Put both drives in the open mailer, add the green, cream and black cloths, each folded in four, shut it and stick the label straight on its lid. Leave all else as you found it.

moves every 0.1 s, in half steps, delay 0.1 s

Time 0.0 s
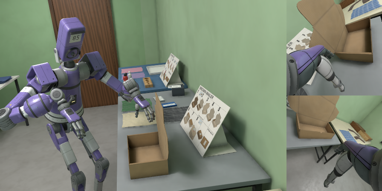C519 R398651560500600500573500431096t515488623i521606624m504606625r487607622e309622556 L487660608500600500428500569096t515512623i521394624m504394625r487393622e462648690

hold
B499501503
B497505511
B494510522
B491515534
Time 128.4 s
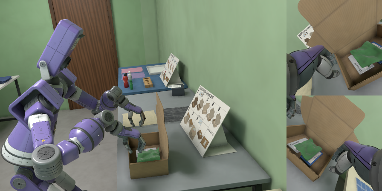C519 R477655510508600503596491527024t515527624i521567626m504566625r488567622e407618439 L478659585500600500400500492024t515473624i521434625m504434625r487433622e417650635

B499524500
B498526500
B498529500
B498531500
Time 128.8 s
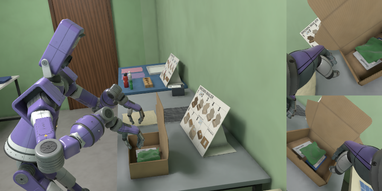C519 R475655522508600503596491527024t515527624i521567626m504566625r488567622e406618451 L476659596500600500400500492024t515473624i521434625m504434625r487433622e415650648

B498532500
B498534499
B498536499
B498538500
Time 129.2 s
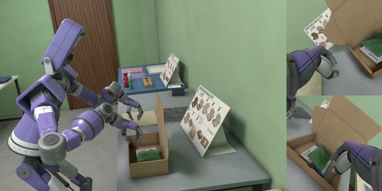C519 R473655533508600503596491527024t515527624i521567626m504566625r488567622e404618461 L474659608500600500400500492024t515473624i521434625m504434625r487433622e414650658

B498539500
B498540500
B498540500
B497542500
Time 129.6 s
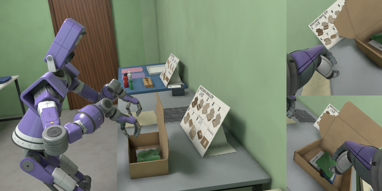C519 R471655549508600503596491527024t515527624i521567626m504566625r488567622e402618477 L472659624500600500400500492024t515473624i521434625m504434625r487433622e412650674

B497542500
B497542500
B498542500
B498542499
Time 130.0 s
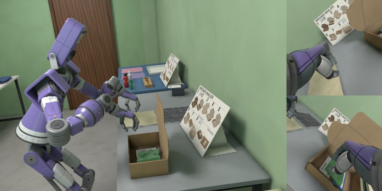C519 R469655567508600503596491527024t515527624i521567626m504566625r488567622e400618494 L470659641500600500400500492024t515473624i521434625m504434625r487433622e410650691

B498542499
B497542500
B497541500
B497540500
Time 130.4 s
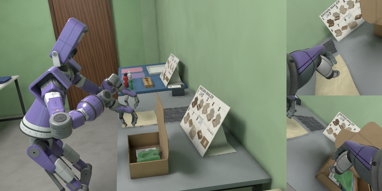C519 R466655584508600503596491526024t515527624i521567626m504566625r488567622e397618511 L468659658500600500400500492024t515473624i521434625m504434625r487433622e408650708

B498540500
B498539500
B498537500
B498534500
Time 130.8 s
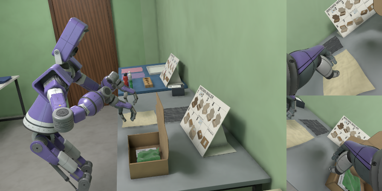C519 R464655600508600503596491526024t515527624i521567626m504566625r488567622e395618527 L465659674500600500400500492024t515473624i521434625m504434625r487433622e405650724

B498533500
B498532500
B498531500
B498528500
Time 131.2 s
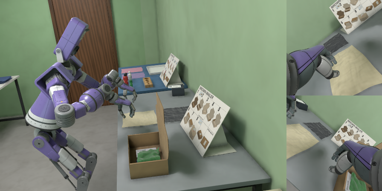C519 R462655615508600503596491526024t515527624i521567626m504566625r488567622e393618544 L463659689500600500400500492024t515473624i521434625m504434625r487433622e403650741

B498524500
B499522499
B499520499
B499518500
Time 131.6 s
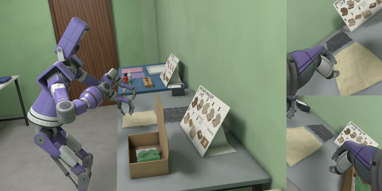C519 R461655623508600503596491526024t515527624i521567626m504566625r488567622e391618551 L462659697500600500400500492024t515473624i521434625m504434625r487433622e402650748

B499515501
B499512500
B500510500
B500507500
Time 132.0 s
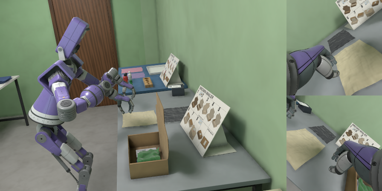C519 R460655629508600503596491526024t515527624i521567626m504566625r488567622e391618558 L461659703500600500400500492024t515473624i521434625m504434625r487433622e401650755

B500504500
hold
hold
hold
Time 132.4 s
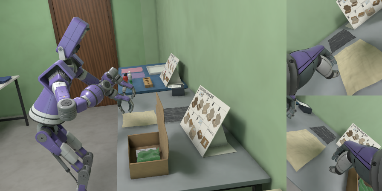C519 R460655630508600503596491526024t515527624i521567626m504566625r488567622e390618560 L461659705500600500400500492024t515473624i521434625m504434625r487433622e401650757

hold
hold
R503504507t500498500i500502499m500502500r500502500 L504504500t500502500i500498500m500498500r500498500
R510508517500502500500 L509508500
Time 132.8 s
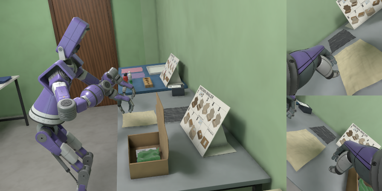C519 R460655630508600503596491526024t515527624i521567626m504566625r488567622e390618560 L461659705500600500400500492024t515473624i521434625m504434625r487433622e401650757

R516516530499504503500 L513516501
R521522537499506503500i500501500 L516520502
R524528544499506503500 L521526502
R526532548499508503500 L523530503499498498500
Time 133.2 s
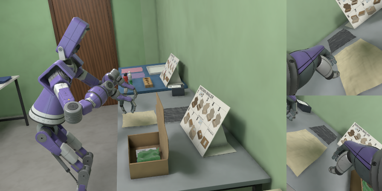C519 R464659637507600502597493523028t515526624i521568625m504568625r488569622e396625565 L464662705500600500400500492027t515474624i521432625m504432626r487432622e401650756

R527534549499508503500 L522534501
R527536549499508503500 L522534501
R525540546499508503500 L522536501
R526542543499508503500 L521536502500498500500
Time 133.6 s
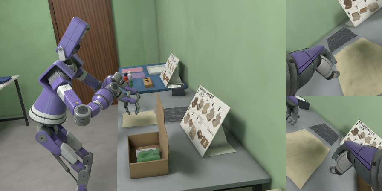C519 R469667648504600501598496517028t515526624i521569625m504568625r488569622e406636579 L470670705501600500400501492028t515474624i521432625m504432626r487432622e399652756

R525542541499508503500 L518538501
R524544539499508503500 L518538501
R524546538499508503500 L518540501501498497500
R523548536501506502500 L516540502
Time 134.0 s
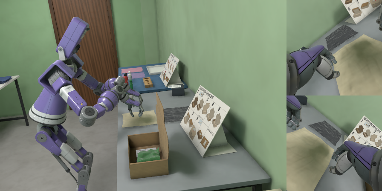C519 R475676656502600500599498512028t515526624i521569625m504568625r488569622e410642589 L473678705501600500400501490028t515474624i521432625m504432626r487432622e398653754

R523550536501504502500e514516540 L516544502
R521550532 L516544502
R517548523 L511544500
R508546512 L504540500
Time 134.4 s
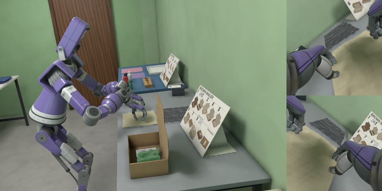C519 R479685662501600500600499510028t515526624i521569625m504568625r488569622e412645595 L476686705501600500401501490028t515474624i521432625m504432626r487432622e397654753

R502538504 L500534500
R500526500 L500524500
R499514498 L500514500
hold
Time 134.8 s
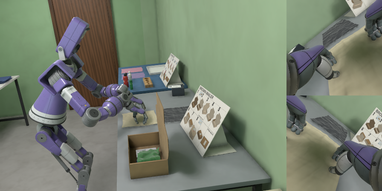C519 R479692663501600500600499510028t515525624i521569625m504568625r488569622e411647598 L477692705501600500401501490028t515475624i521432625m504432626r487432622e395656752

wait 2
Rt500504500i500496500m500495500r500494500 Lt500495500i500504500m500505500r500506500
hold
Rt500504500m500495500r500494500 Lt500495500i500505500m500506500
Rt500504500i500496500m500495500r500494500 Lt500495500i500505500m500506500r500506500
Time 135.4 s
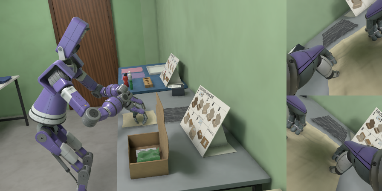C519 R479692663501600500600499510022t515528624i521565625m504564625r488564622e411648598 L477692705501600500401501490021t515472624i521435625m504436626r487437622e395656752

Rt500504500i500496500m500495500r500494500 Li500505500m500506500r500506500
Rt500504500i500496500m500495500r500494500 Lt500496500i500505500m500506500r500506500
Rt500504500i500496500m500495500r500494500 Lt500495500i500505500m500506500r500506500
Rt500505500i500496500m500495500r500494500 Lt500495500i500505500m500506500r500506500
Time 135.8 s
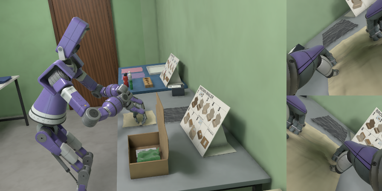C519 R479692663501600500600499510014t515531624i521561625m504559625r488557622e411648598 L477692705501600500401501490011t515468625i521441625m504443626r487443622e395656752

Rt500505500i500496500m500495500r500494500 Lt500494500i500505500m500506500r500506500
Rt500505500i500496500m500495500r500494499 Lt500494500i500505500m500506500r500506500
Rt500506500i500496500m500495500r500494499 Lt500494500i500505500m500506500r500505500
Rt500505500i500496500m500495500 Lt500493499i500506499
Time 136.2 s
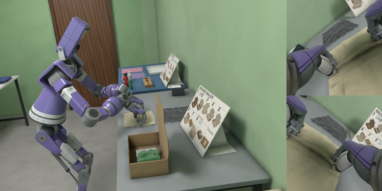C519 R479692663501600500600499510005t515535625i521557625m504554626r487551622e411648598 L477692705501600500401501490001t515464625i521446626m504449626r487449622e395656752

Rt500506500i500495500m500494500r500498500 Lt500492499i500507498
R502504499t500507499i500495500 Lt501489497i499506498m500503498
Rt500503499i500494499m500496499 Lt502478491i498511495m501506496
Ri500493499m500498499 Lt504468485i498518492m501510494
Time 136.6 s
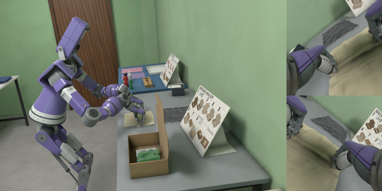C519 R479692663501600500599499510000t515537626i521553626m504549627r487547621e411647598 L477692705502600500401502490000t515462626i522448626m504452626r487453622e395656752

Rt501516495i500493497m500494497 Lt504466483i498519491m501511494
Rt503528489i499487494m501491495
Rt504537483i498483491m501489494
Rt504536483
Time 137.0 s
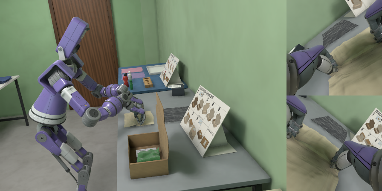C519 R479692663501600500600499510000t515538625i522549625m503547625r487547621e411647598 L477692705502600500401502490000t516460625i522449626m507452626r487453622e395656752

hold
Ri497481491
hold
hold
R500500500 L500500500e503496507
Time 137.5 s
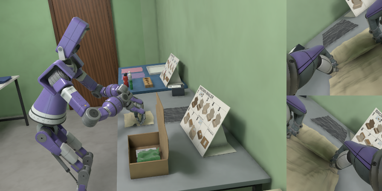C519 R479692663501600500600499510000t517540625i522551626m508548626r487547621e411647598 L477692705502600500401502490000t516460625i523449626m508451626r487453622e395656752

R500492500 L500492500
R500482500 L501482502
R500470500 L501472502
R502464499 L503466501
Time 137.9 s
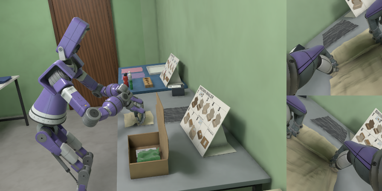C519 R479690663501600500600499510000t517540625i523551626m508548626r487547621e411647598 L477690705501600500401502490000t516460625i523449626m508451626r487453622e396655753

R503460501 L503460501
R504460500499500498500 L503460501499500498500
R502460499500500496500 L502460499500500496500
R502460499501500493500e509486491 L502460499502500495500
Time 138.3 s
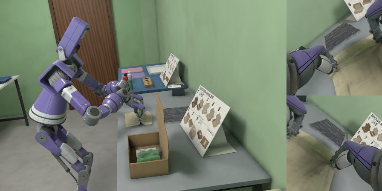C519 R480682663502600500600498510000t517540625i523551626m508548626r487547621e413645597 L477682706502600500401502490000t516460625i523449626m508451626r487453622e398653754

R502460499501500493500e509484491 L502458499501500493500
R504460500501500493500 L504460500501500493500
R505458502501500493500 L505460502501500493500
R504460500501500493500 L505460502501500493500
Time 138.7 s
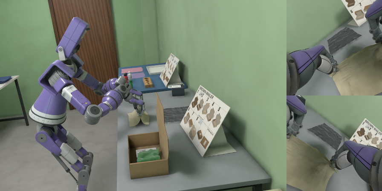C519 R481673663507600501599493510000t517540625i523551626m508548626r487547621e415642596 L478673706507600501401507490000t516460625i523449626m508451626r487453622e400651754

R504460500500500491500 L504458500500500491500
R504460500500500491500 L504460500501500493500
R506460499501500493500 L506460499501500493500
R506464499499500494500 L507464501499500494500
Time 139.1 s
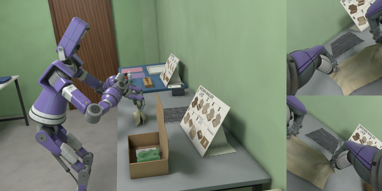C519 R482665663513599502599487510000t517540625i523551626m508548626r487547621e416640595 L479665706513599502401513490000t516460625i523449626m508451626r487453622e403650754

R504470500499500494500 L505470502499500494500e510488507
R503476501500500496500 L503476501500500496500
R504484500501500497500 L503484501501500497500
R502490499 L502492499t503467484
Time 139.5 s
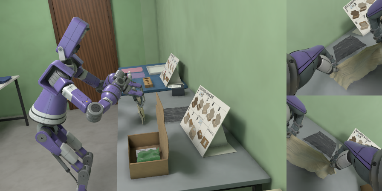C519 R483659663517599502598483510000t517540625i523552626m508548626r487547621e417639595 L480659706516599502402516490000t516460625i523449626m508451626r487453622e404648755

hold
R500500500
hold
hold
